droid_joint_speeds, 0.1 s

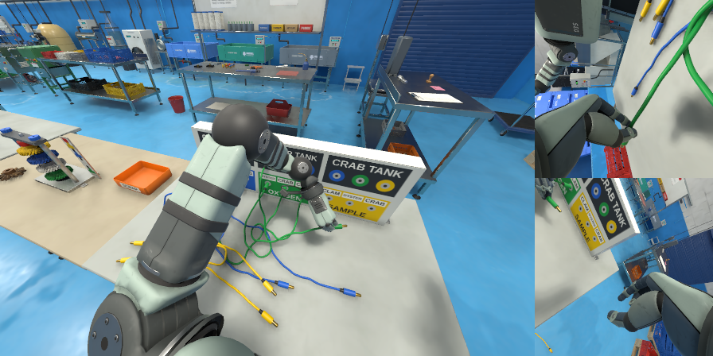R joints 152 54 64 108 75 -15 -64, 476 -272 1078, 8 -19 -98, 91 42 -1, 11, tips 13 22 104, 13 56 105, 5 36 62, -8 34 55. L joints 131 3 -7 92 -68 -37 -114, 479 69 900, 34 -43 -84, 76 65 -2, 0, tips 12 -31 105, 14 -45 106, 6 -37 53, -9 -36 47. Torso joints 628. Base. Head 35 41. Camera 123 47 1369, 61 43 -66, 57 -82 0

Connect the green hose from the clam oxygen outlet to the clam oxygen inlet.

[0.00, 0.00, 0.00, -0.01, 0.00, 0.00, -0.01, 0.86, 0.000, 0.000, 0.000, 0.000, 0.000, 0.000, 0.000, 0.000, 0.000, 0.000, 0.000, 0.000, 0.63, 0.23, -0.32, 0.64, 0.06, 0.53, -0.10, 1.00, 0.000, 0.000, 0.000, 0.000, 0.000, 0.000, 0.000, 0.000, 0.000, 0.000, 0.000, 0.000, 0.000, 0.000, 0.000, 0.00, 0.00, 0.00]
